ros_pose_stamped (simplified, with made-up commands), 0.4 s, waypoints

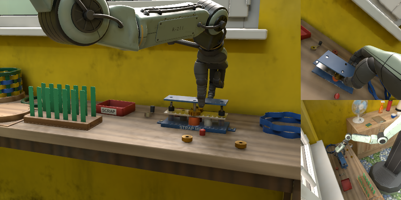R 593 -411 89, 4 3 -100, 96 -27 3, 50, tips 20 21 149, 31 90 150, 8 90 149, -13 51 67. Camera -351 -340 304, 97 9 -23, 9 -100 0
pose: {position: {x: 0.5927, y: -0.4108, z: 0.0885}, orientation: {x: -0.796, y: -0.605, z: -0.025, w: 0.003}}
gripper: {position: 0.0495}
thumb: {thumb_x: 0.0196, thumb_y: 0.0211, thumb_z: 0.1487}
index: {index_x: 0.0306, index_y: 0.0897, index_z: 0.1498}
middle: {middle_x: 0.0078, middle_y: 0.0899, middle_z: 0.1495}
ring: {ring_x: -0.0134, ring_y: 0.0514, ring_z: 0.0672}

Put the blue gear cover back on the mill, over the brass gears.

pose: {position: {x: 0.5931, y: -0.4110, z: 0.0820}, orientation: {x: -0.793, y: -0.608, z: -0.026, w: 0.003}}
gripper: {position: 0.0350}
thumb: {thumb_x: 0.0225, thumb_y: 0.0596, thumb_z: 0.1383}
index: {index_x: 0.0289, index_y: 0.0705, index_z: 0.1458}
middle: {middle_x: 0.0073, middle_y: 0.0709, middle_z: 0.1436}
ring: {ring_x: -0.0134, ring_y: 0.0506, ring_z: 0.0677}
